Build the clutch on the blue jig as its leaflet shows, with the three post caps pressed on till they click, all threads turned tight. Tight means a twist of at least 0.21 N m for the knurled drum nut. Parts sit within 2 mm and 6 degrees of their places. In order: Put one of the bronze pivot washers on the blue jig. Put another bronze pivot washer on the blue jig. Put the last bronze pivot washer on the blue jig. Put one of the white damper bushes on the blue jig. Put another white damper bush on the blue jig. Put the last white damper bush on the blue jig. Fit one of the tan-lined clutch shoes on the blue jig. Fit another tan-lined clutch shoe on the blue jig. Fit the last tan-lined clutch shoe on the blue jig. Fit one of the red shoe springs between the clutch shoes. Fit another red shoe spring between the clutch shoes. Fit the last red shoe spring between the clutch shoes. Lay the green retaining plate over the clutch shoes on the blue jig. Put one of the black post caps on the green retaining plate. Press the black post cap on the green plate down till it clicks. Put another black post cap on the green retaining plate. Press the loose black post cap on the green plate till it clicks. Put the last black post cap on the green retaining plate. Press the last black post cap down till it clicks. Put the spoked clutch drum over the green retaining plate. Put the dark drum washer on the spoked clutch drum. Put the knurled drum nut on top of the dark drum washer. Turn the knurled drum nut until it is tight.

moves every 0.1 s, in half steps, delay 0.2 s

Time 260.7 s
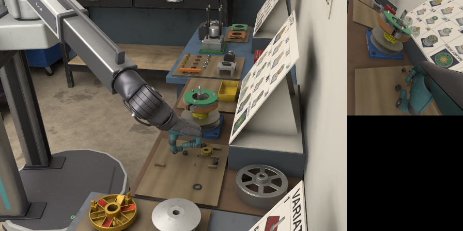C530 R507659474503600501590497544007t517529604i518566605m506536587r491532578l481532571e469602477

R500520504
R500514502
R500510502
R502506502
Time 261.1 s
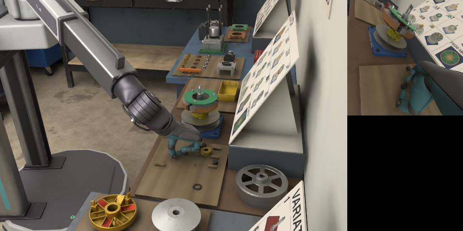C530 R506664475503600501590497544007t517529604i518566605m506536587r491532578l481532571e468606478

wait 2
Rt500502500i500499500
Rt500505500i500496500
hold
Ri501496499
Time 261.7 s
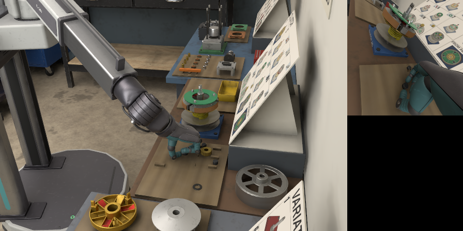C530 R506665475503600501590497544006t517529604i518566605m506536587r491532578l481532571e468607478

Ri501496499
Rt501502500i501496499
Rt501498500i499500500
Rt501500499i500498499m500499498r500499498l501500499
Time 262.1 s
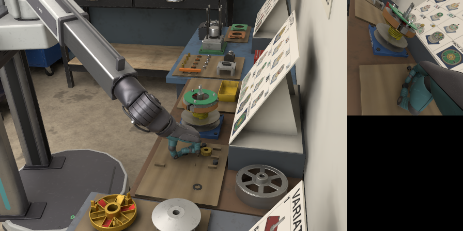C530 R506665475503600501590497544000t517534603i519561604m506536587r491532578l481532571e468607478

Rt501503498i501496498m500498496r500499496l502499496
Rt501505498i501495498m500498496
R502498500m500498496r500499496l502500496
R502488502t500505498i501494497m500498496r500499496l502500496
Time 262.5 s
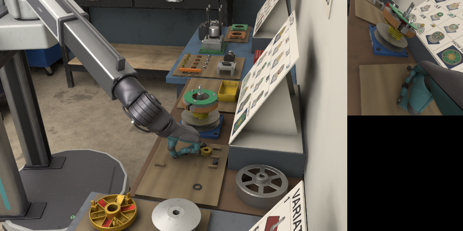C530 R506665475503600501590497544000t518534603i519560603m506535585r491531576l482531568e468607478

R502474502t500506498m500498496r500499496l502500496
R505450507500496500500i501493497m500499496r500499496l501499496
R510430517500490500500m500499496r500499496l501499496
R523416537500482500500m500499496r500499496l500499496
